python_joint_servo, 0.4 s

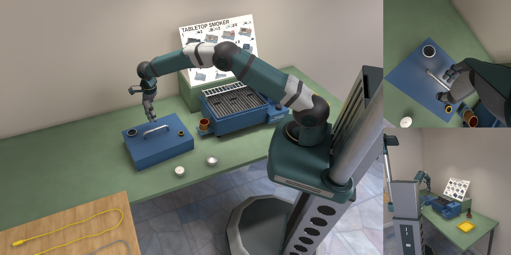R joints -1 58 58 64 40, 686 42 182, -47 38 -80, 62 -50 -60, 38, tips 15 20 125, 24 73 125, 6 73 125. Torso joints 650. Base. Camera 144 760 960, 31 -65 -69, -91 -41 -3
arm.servo_j([-0.013, 1.013, 1.017, 1.110, 0.695])
arm.gripper.move(0.038)
arm.move_thumb(0.015, 0.020, 0.125)
arm.move_index(0.024, 0.073, 0.125)
arm.move_middle(0.006, 0.073, 0.125)
torso.move(0.650)
base.move(0.000, 0.000, 0.000)

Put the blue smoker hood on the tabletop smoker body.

arm.servo_j([-0.013, 1.026, 1.045, 1.069, 0.694])
